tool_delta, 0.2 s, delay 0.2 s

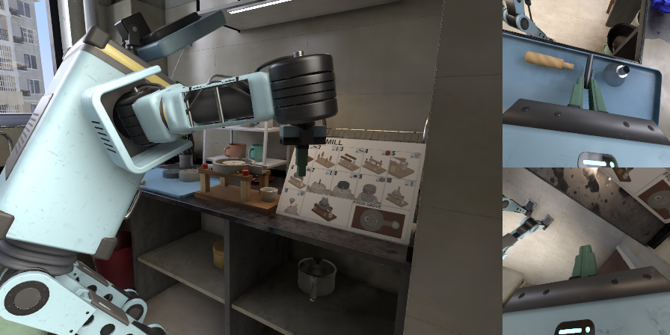R 134 162 774, 1 100 0, 99 -1 12, 0. L -580 317 1470, -33 80 -50, -81 2 58, 11. Base. Camera 363, 0 19 98, 100 -1 0

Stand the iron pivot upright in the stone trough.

R500500500500500500501 L539448437510483521489 B500500500
